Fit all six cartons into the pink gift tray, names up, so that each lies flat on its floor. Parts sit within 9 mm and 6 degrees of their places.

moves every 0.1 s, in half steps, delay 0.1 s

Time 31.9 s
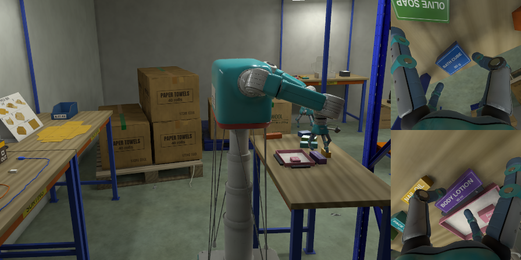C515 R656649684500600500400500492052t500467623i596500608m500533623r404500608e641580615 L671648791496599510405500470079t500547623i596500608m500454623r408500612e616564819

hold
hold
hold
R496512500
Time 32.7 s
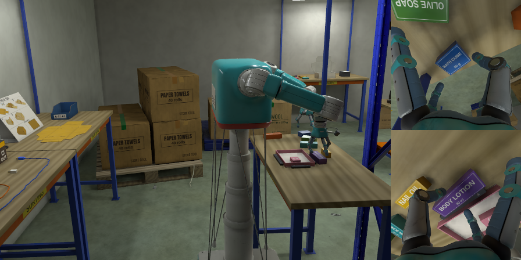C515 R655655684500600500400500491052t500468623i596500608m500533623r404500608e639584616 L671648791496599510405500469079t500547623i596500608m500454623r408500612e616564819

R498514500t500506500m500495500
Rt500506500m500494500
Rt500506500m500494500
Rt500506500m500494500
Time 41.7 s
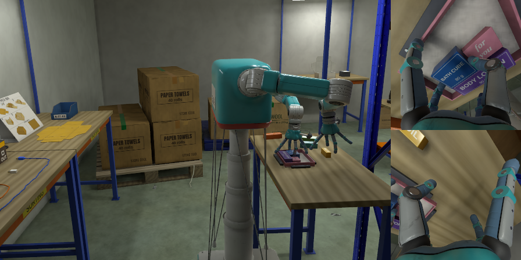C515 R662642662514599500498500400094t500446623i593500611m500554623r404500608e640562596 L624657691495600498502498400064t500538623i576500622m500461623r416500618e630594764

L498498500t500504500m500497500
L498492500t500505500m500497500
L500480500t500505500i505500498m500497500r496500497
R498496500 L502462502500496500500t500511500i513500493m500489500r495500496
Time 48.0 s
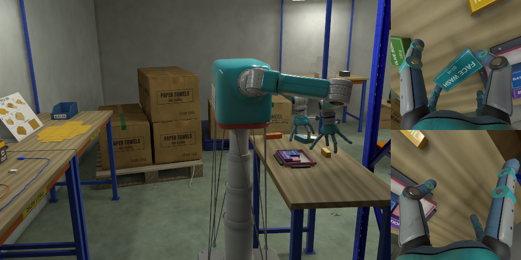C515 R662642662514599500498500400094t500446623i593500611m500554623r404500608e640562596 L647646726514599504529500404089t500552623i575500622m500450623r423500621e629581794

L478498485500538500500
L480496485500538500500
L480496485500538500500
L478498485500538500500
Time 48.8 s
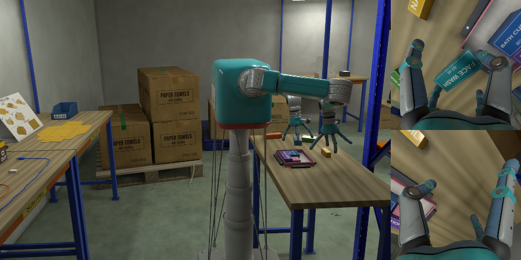C515 R662642662514599500498500400094t500446623i593500611m500554623r404500608e640562596 L638646719513599496472500404089t500552623i575500622m500450623r425500622e631579792

L478498485500538500500
L478498487500538500500
L478496485500538500500
L480496485500538500500
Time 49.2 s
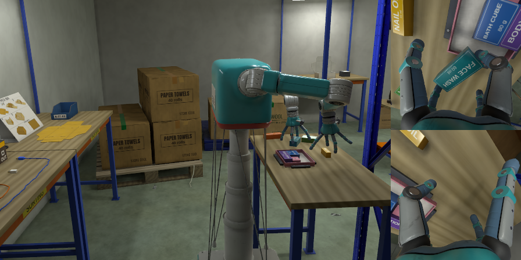C515 R662642662514599500498500400094t500446623i593500611m500554623r404500608e640562596 L634646716512599492446500416089t500552623i575500622m500450623r425500622e632577791

L480498485500538500500
L478498485500538500500
L478496485500536500500
L478498485500538500500
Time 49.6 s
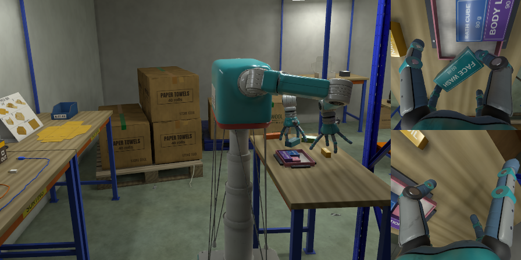C515 R662642662514599500498500400094t500446623i593500611m500554623r404500608e640562596 L630646713509599489424500435089t500552623i575500622m500450623r425500622e634576788

L478498485500538500500
L480498485500538500500
L480498485500538500500
L480500485500538500500
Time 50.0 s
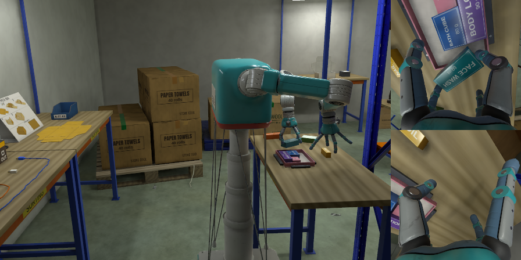C515 R662642662514599500498500400094t500446623i593500611m500554623r404500608e640562596 L625647710506599487409500459089t500552623i575500622m500450623r425500622e635574785

L480502485500538502500
L482504487502536502500
L486504490500534500500
L490502494500528500500
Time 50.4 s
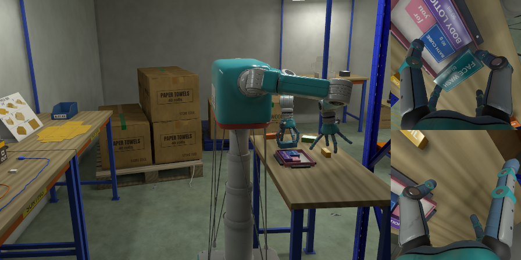C515 R662642662514599500498500400094t500446623i593500611m500554623r404500608e640562596 L621648707502599486401500486089t500552623i575500622m500450623r425500622e637573781

L494500498500518500500
L498498500500508500500
hold
hold
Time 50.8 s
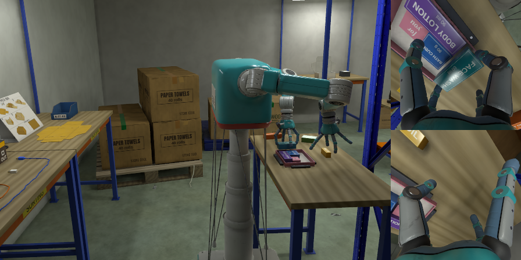C515 R662642662514599500498500400094t500446623i593500611m500554623r404500608e640562596 L621648706500599486400500498089t500552623i575500622m500450623r425500622e637572781

hold
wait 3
R500498506 L498500498498502498500
R502498514 L496502498496504498500
R507496536e511500532 L496506500496502498500
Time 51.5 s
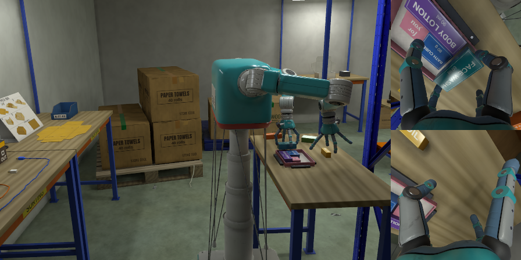C515 R663642663514599500498500400094t500446623i593500611m500554623r404500608e641562597 L621649706501599485400501499089t500552623i575500622m500450623r425500622e637573781

R512496560e516502555 L498510500
R517500585e518512579 L498512496
R521502597e515516595 L498510494
R523508603 L498512496
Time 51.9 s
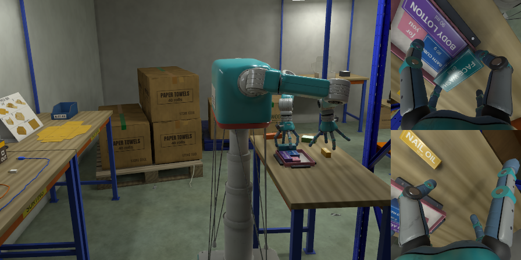C515 R667643680514599499498500400094t500446623i593500611m500554623r404500608e644564613 L621651705501599484400501499089t500552623i575500622m500450623r425500622e636575780

R521516601 L498516498
R517520589 L496518500
R514518570502500500500 L492516500
R509512544 L494510500
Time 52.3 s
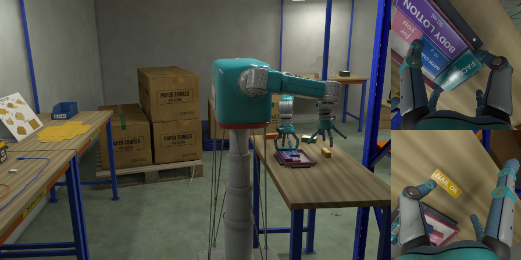C515 R671647699514599499498500400094t500446623i593500611m500554623r404500608e643569633 L620656705501599484400501499089t500552623i575500622m500450623r425500622e635578780

R503506522 L496506502t500492500m500512500
L498504502t500497500m500504500
R500498502 L498502500t500501500m500499500
Lt500502500m500498500
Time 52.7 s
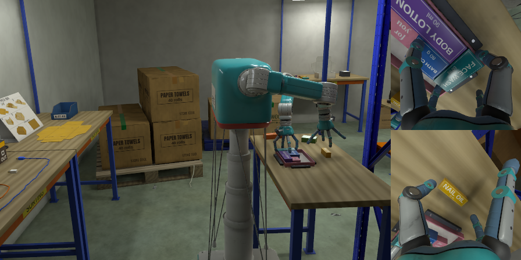C515 R672648702514599500498500400094t500446623i593500611m500554623r404500608e643571637 L620657705501599484400501499091t500553623i575500622m500449623r425500622e635579780

L498496500t500503501m500497500
L498488500t500504501m500497500
L498478500t500505501i501500499m500496500r499500499
L498464504502500500500t500511500i510500495m500487500r489500494
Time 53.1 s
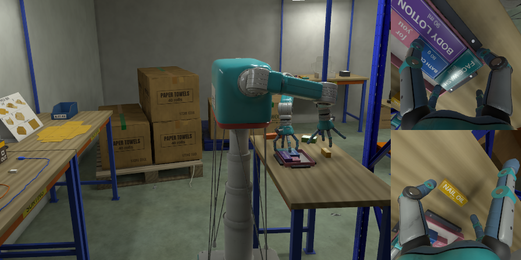C515 R672648702514599500498500400094t500446623i593500611m500554623r404500608e643571637 L620655705501599484400501499100t500558624i575500622m500445623r425500622e635577780

L498452514504498500500i512500494r486500492
L499456532506496500500t500505499i515500491
L498470554508496500500t500501499i511500492r489500492
L498484576510494500500t500501499i508500494r492500494
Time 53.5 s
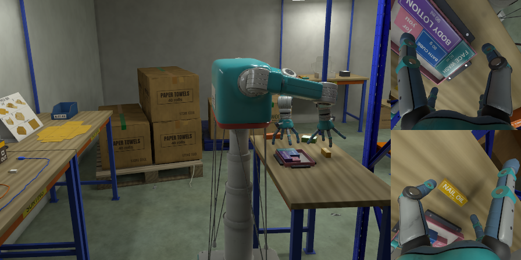C515 R672648702514599500498500400094t500446623i593500611m500554623r404500608e643571637 L620647712501599488400501497119t500566624i591500613m500433623r410500614e636571785

L497492592510494500500i505500496r494500495
L497496598508494500500i503500497r497500497e472470575
L497498598508496502500r498500498
L499498596510496502500i501500499
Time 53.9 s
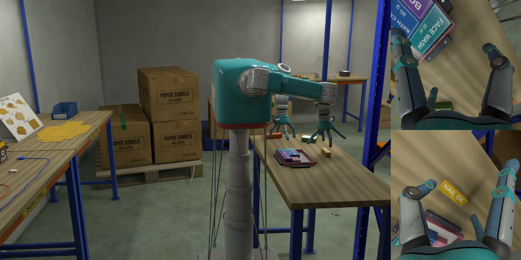C515 R672648702514599500498500400094t500446623i593500611m500554623r404500608e643571636 L620646733501600494400501493121t500567623i594500610m500433623r405500609e630564801

L497498598510494500500i502500498
L497498596510494500500i502500498
L497498596510496502500i503500497
L499498598510496502500i502500498
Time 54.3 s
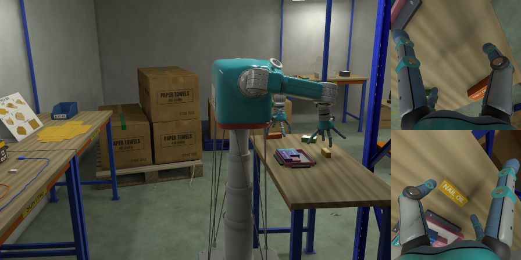C515 R672648702514599500498500400094t500446623i593500611m500554623r404500608e643571636 L619646754500600502401501489121t500567623i593500611m500433623r404500608e619558816

L497498598510494502500e442464554
L497500598510494500500e443464546
L499502592508494500500i502500498
L497504580508494502500
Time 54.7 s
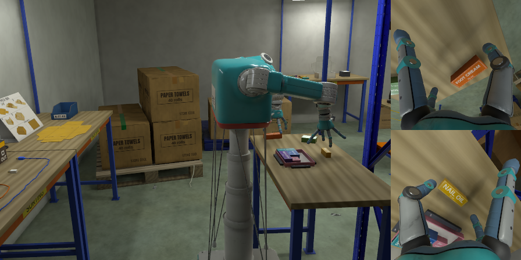C515 R672648702514599500498500400094t500446623i593500611m500554623r404500608e643570637 L619647775499600508401501485121t500567623i592500612m500433623r404500608e606550827

L498504564510496502500i502500498
L499502542508496500500i504500496
L499500520504498500500
hold
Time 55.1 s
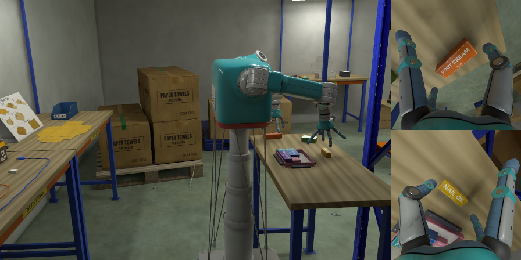C515 R672648702514599500498500400094t500446623i593500611m500554623r404500608e643570637 L619648785498599513402500482121t500567623i592500612m500433623r404500608e601548830

hold
L498498500
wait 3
R498516498
R498534498500498500500
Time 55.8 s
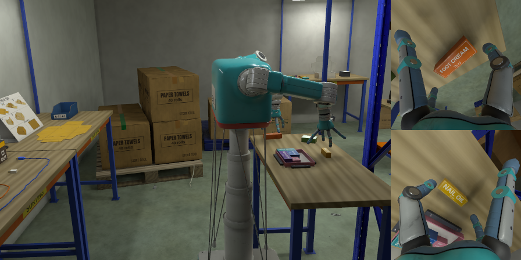C515 R672648702514599500498500400094t500446623i593500611m500554623r404500608e642571637 L619648785498599513402500482121t500567623i592500612m500433623r404500608e601548830

R498540500
R500538500t500504500m500496500
R498530500t500505500m500495500
R498516500m500495500
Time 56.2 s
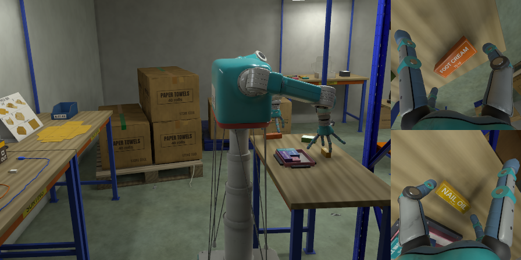C515 R672657702514599500499500400090t500448623i593500611m500552623r404500608e640576639 L619648785498599513402500482121t500567623i592500612m500433623r404500608e601548830

Rm500495500
R498500500t500501500m500495500
Rt500502500m500495500
Rt500502500m500495500
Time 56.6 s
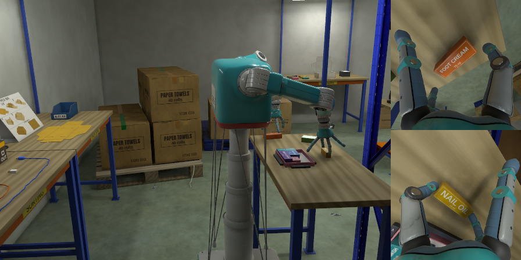C515 R672659702514599500499500400081t500451623i594500611m500546623r404500608e640577639 L619648785498599513402500482121t500567623i592500612m500433623r404500608e601548830

Rt500503500m500495500
Rt500502500i502500498
Rt500506500i501500499m500491499r501500501
Rt500510499i498500502m500486498r504500503
R500488500i496500504r505500504
R498476498t500511499i495500504m500485498r505500504
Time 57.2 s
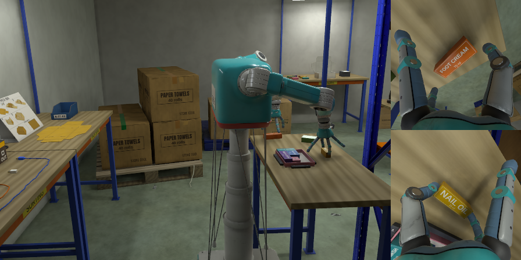C515 R672658702514599500499500400076t500453623i591500613m500543623r407500611e640577639 L619648785498599513402500482121t500567623i592500612m500433623r404500608e601548830

R496458498500494500500t500511499i495500503r505500504
R492446496500488500500i495500503r505500504
R482448489500478500500i496500503r506500504
R473462481498468500500i494500503m500485498r506500504
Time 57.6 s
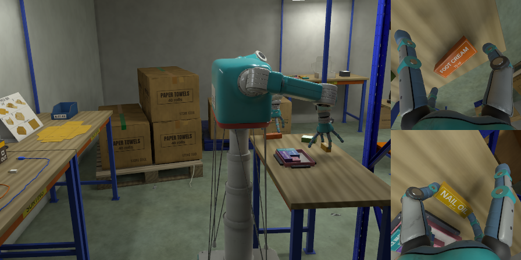C515 R670649700514599501508500400075t500454623i585500617m500542623r413500615e643570634 L619648785498599513402500482121t500567623i592500612m500433623r404500608e601548830

R465478475500464500500i496500503r506500503
R457490471500464500500i498500501r506500503
R455496469500464500500i498500501m500485497r505500503
R455498469500464500500i502500499
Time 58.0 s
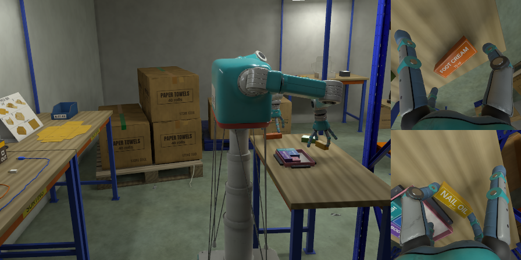C515 R661646695513599505535500406075t500454623i580500621m500542623r420500619e645567625 L619648785498599513402500482121t500567623i592500612m500433623r404500608e601548830

R453498468500464500500r503500502
R453498468500464500500r504500502
R453498468498464500500
R453498468498464502500
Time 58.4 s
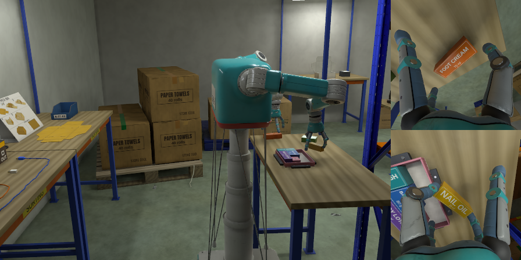C515 R651646688512599508559500419075t500454623i583500619m500542623r423500621e645565616 L619648785498599513402500482121t500567623i592500612m500433623r404500608e601548830

R453498470500464502500
R453498470500464500500
R453498468500464500500
R455498469500464500500
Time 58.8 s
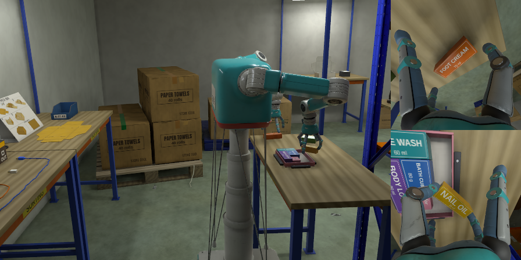C515 R641646681509599511578500438075t500454623i583500619m500542623r424500622e644563609 L619648785498599513402500482121t500567623i592500612m500433623r404500608e601548830

R455498469498464500500
R453498470498464502500
R453498470500464502500
R453498468500464500500
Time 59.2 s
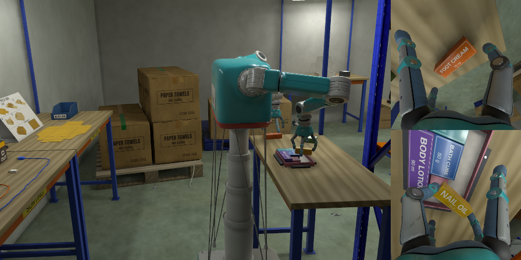C515 R631646675505599513592500462075t500454623i583500619m500542623r424500622e643561604 L619648785498599513402500482121t500567623i592500612m500433623r404500608e601548830

R455502469500466500500
R457504471500464500500
R463504475500464500500
R469504479498466500500e500492498
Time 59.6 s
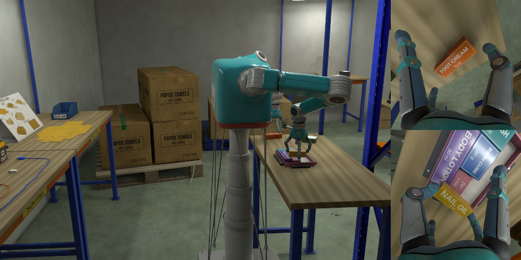C515 R622648668502599514599500488075t500454623i583500619m500542623r424500622e642560600 L619648785498599513402500482121t500567623i592500612m500433623r404500608e601548830

R478502487498474500500e502492502
R488500494500484500500e502492502
R496498498500492500500e502492502
Re500500500
